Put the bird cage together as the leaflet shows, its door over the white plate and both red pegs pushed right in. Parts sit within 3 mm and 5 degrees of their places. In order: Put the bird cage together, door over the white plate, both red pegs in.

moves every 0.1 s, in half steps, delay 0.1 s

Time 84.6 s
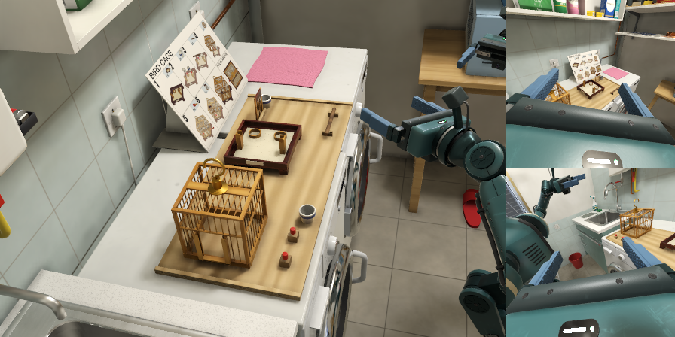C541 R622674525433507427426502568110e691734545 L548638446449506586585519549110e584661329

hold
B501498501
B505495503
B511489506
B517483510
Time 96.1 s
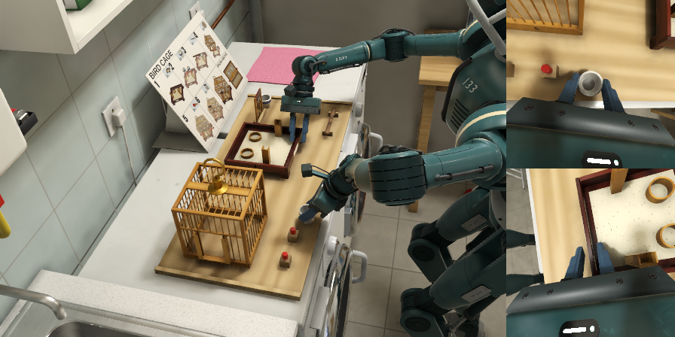C541 R511740556484582444404499527024e590700614 L511743486448582526544499590041e547651414

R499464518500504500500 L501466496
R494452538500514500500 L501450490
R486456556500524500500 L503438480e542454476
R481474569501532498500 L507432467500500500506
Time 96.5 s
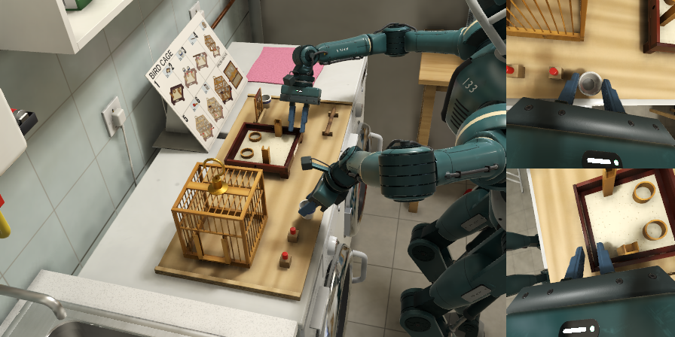C541 R511734560482582445405499531024e591697616 L511737485448582526544499590042e550647412

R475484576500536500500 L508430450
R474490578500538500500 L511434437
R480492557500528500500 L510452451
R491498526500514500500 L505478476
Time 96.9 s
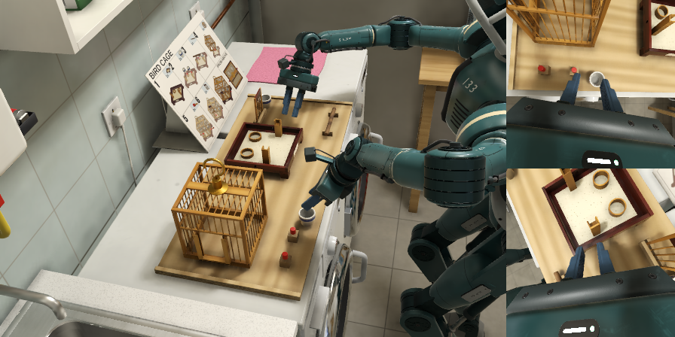C541 R506730577468582452417500556024e596694621 L513721474448581526544499590038e564640400

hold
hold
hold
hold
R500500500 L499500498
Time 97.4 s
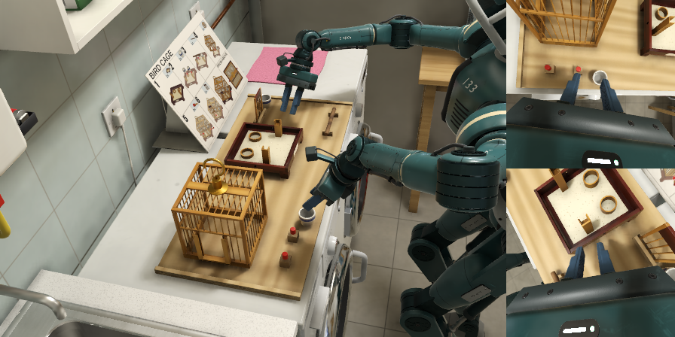C541 R505729578466582453419500558024e596694622 L513720473448582526544499590038e568640397

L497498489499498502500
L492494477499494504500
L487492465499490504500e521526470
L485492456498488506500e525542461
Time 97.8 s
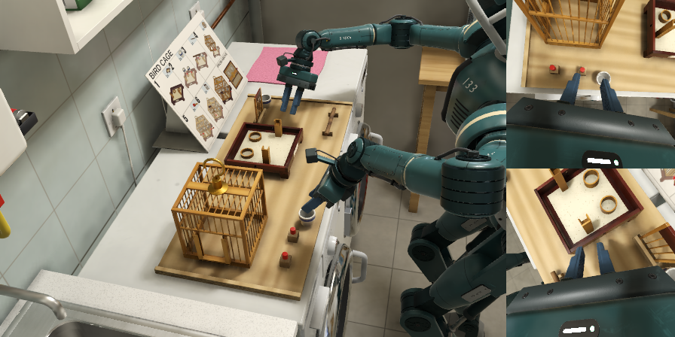C541 R505729579466582453419500558024e596694622 L512719470446581524541501591038e570641396

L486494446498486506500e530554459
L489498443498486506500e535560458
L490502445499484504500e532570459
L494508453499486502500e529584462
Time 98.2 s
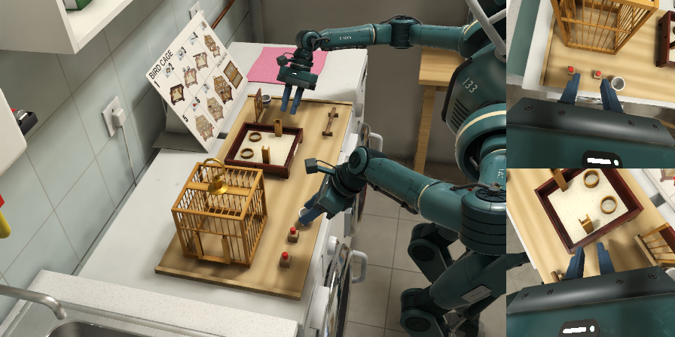C541 R505729578466582453419500558024e596694622 L509718460442579519533502594038e576651387

L498516462500488500500e523596471
L501522475502490499500e516606480
Re500496500 L505524491e507610491
L507526510501500496500e497612503
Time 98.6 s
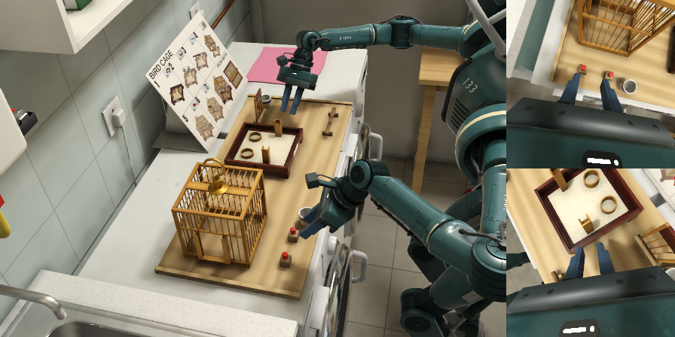C541 R505729578466582453419500558024e596694622 L508721452440579514525502597038e581671381

L509526527502504494500e485610517
L507520543502508494500e473604530
L508518552502512494500e468594539
L508510560501514496500e464584546
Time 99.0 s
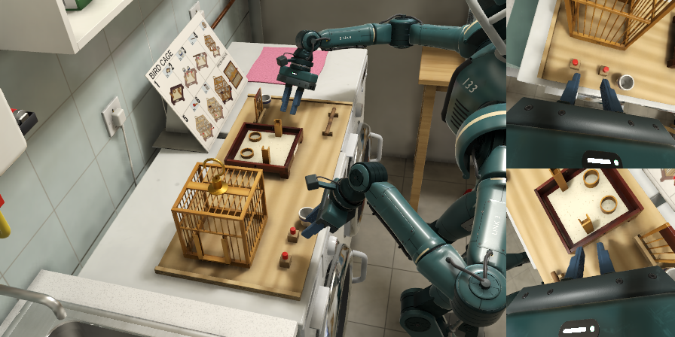C541 R505729578466582453419500558024e596693622 L510727459444581517528499596038e578694384

L508504562501516498500e464572548
L508500560500516500500e464558548
L510496555500514500500e467544545
L508494546498512499500e470532539
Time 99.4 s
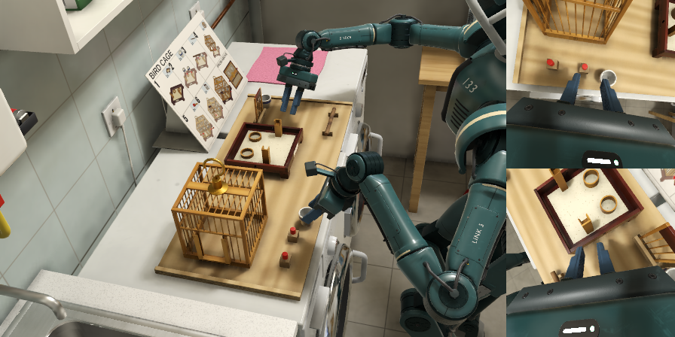C541 R505730579466582453419500558024e596693622 L512727470447582523537498593038e571709393

L507494535498510499500e477522531
L504496522500506500500e486514519
L501498511
hold
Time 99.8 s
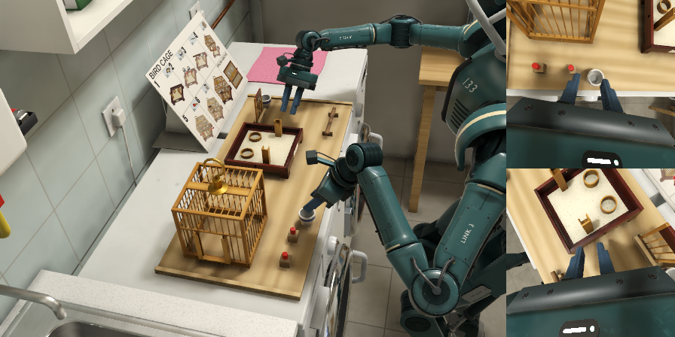C541 R505730579466582453419500558024e596693622 L514726478449582526543499590038e566714400

hold
L500502500500500500522
L498514506
L496528513
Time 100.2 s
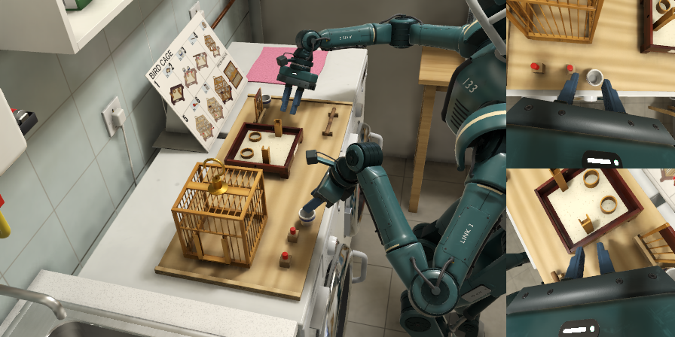C541 R505729578466582453419500558024e596693622 L514726478449582526544499590043e566714401

L494544523
L493556527
L492554521
L492546512
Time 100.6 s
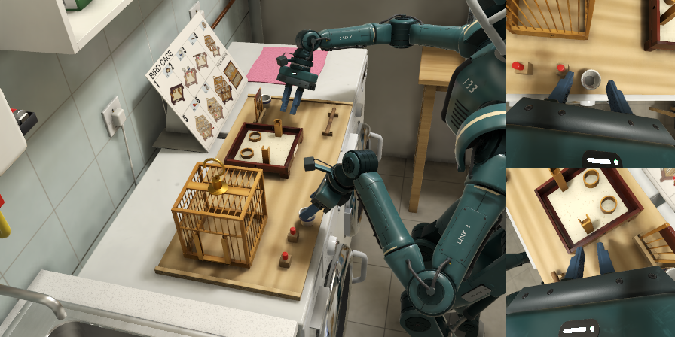C541 R505729579466582453419500558024e596693622 L513735482449582526544499590060e566719404

L492536506
L493528504
L495516503
hold
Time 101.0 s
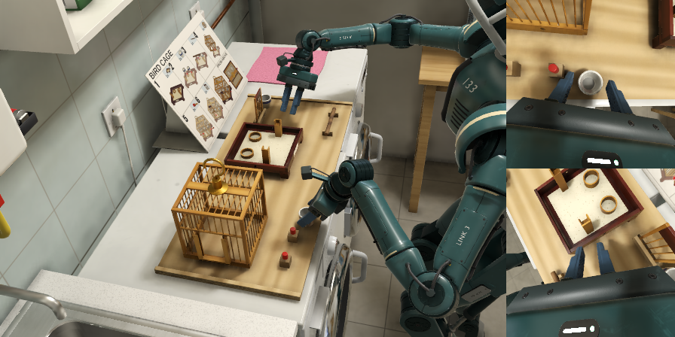C541 R505729578466582453419500558024e596693622 L511743484449582526544499590060e568722405

hold
hold
R500500500500500500536 L500500500499500502478
hold
L500500500500500500500
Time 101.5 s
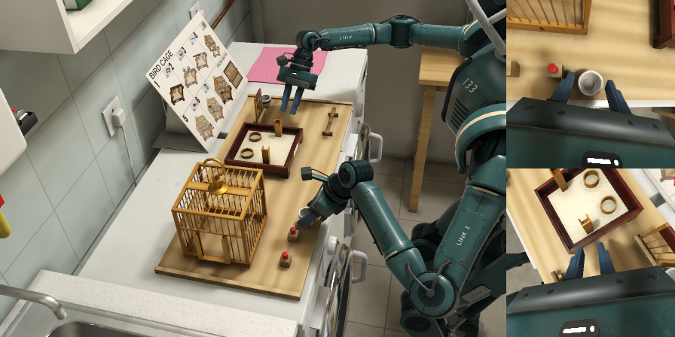C541 R505729579466582453419500558029e596693622 L511744484448581526544500590052e569722405

hold
hold
hold
hold
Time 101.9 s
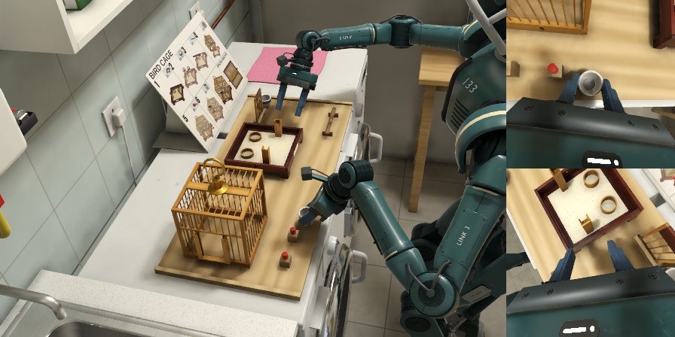C541 R505729579466582453419500558060e596693622 L511744484448582526544499590041e569722405

hold
R498500506500502500500 L500492500
R496498515500508500500 L500478500
R490496530500516500500 L495460511
R484492550500524500500 L486446527
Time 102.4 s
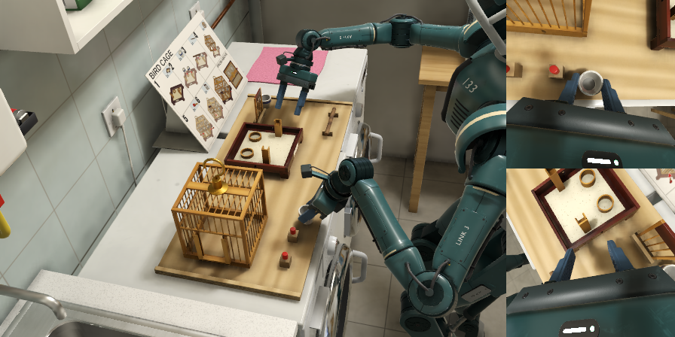C541 R505729581465582454421500561060e597693622 L511741484448582526544499590041e568721405

R478492564500530500500 L472444548
R478490573500536500500 L457454571
R477492577500538500500 L447462587500502500500
R477490577500536500500 L445464593
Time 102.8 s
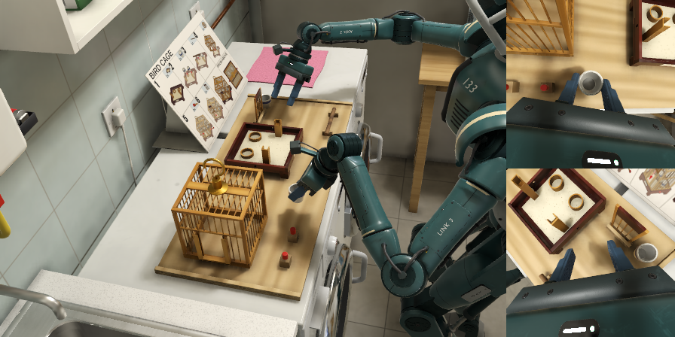C541 R501728592457582462434500575060e599692624 L506731493448582526544499590041e557722417

R477492577500536500500 L446462591e439470591
R477490577500538500500 L446464591e443456584
R478496573500536500500 L444464590e452454584
R477508566500534500500 L443468592
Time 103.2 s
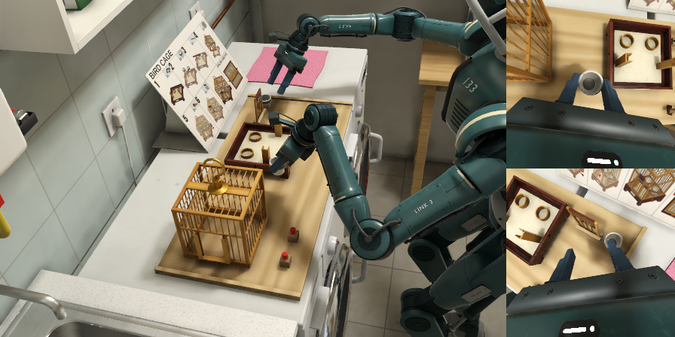C541 R496726608448582474456501590060e600689625 L495724513449582526544500590041e544716437

R478520548500528500500 L443470594
R485526525500516500500 L443474594
R492524506500506500500 L443488594
L446508591502502501500
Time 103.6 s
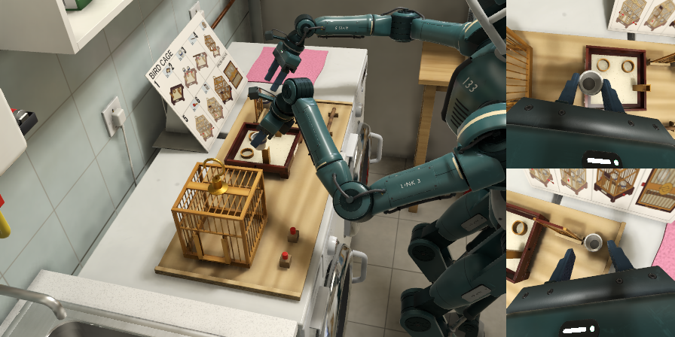C541 R492729618444582484474501597060e598689624 L482717535449582525545500590041e538707457

L454534576e499472562
L467560551e504492537
L480566526e508512517
L491556510e510520503
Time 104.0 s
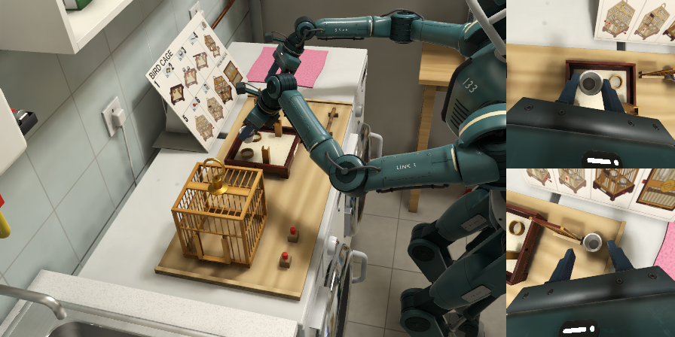C541 R492730618444582485475501597060e598690624 L474725549449582526546500589041e537700471

L498536501
hold
hold
L500502500
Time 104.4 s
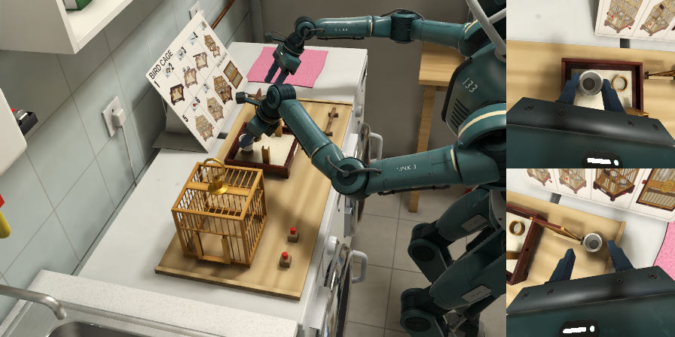C541 R492730618444582485475501597060e598690624 L474731550449582526546500589041e538703472

hold
R496504499 L498504499
R490514499502502499500 L496510499498500501500
R484526498 L496516499
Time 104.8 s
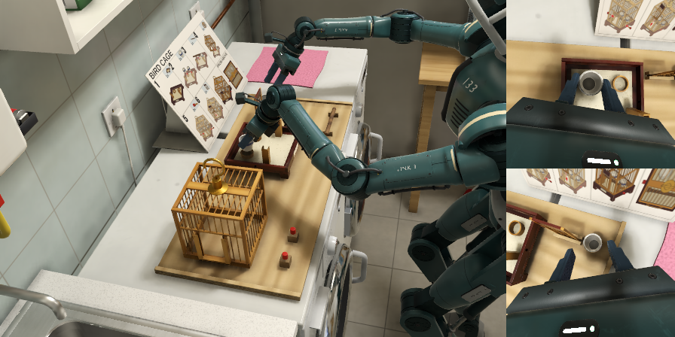C541 R492731618444582485475501597060e598690623 L473732549449582526546500589041e539703472

R480534498 L496518499498498501500
R480538497 L496516499e497496495
R484536498 L498516499e496492493
R490532499 L499514498e498496493
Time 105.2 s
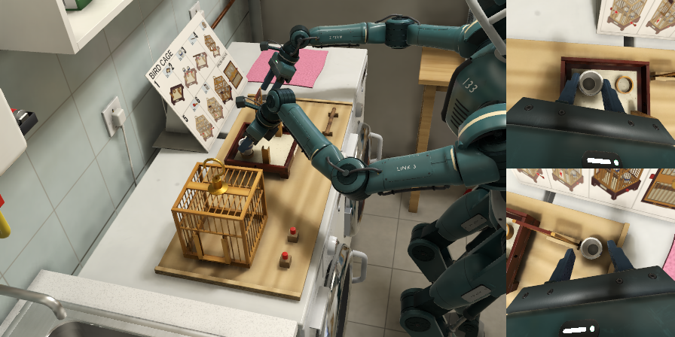C541 R488738618445582486475500597060e594692620 L473735549448582525545502589041e539703472

R494526498 L500516500
R496520499502500501500 L500518500
hold
hold
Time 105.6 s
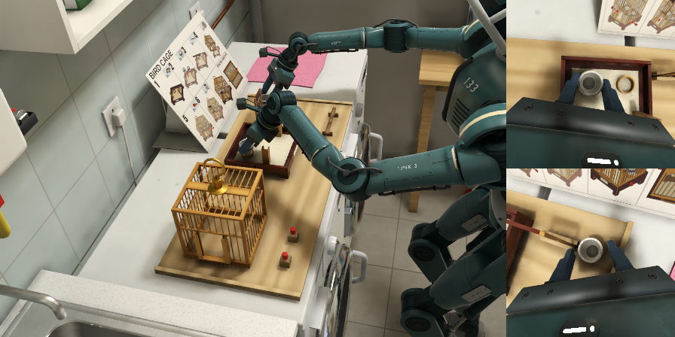C541 R487743617444582486475499597060e592694617 L473736549447581525545501589041e538703471

hold
hold
hold
R498502501
R495502503
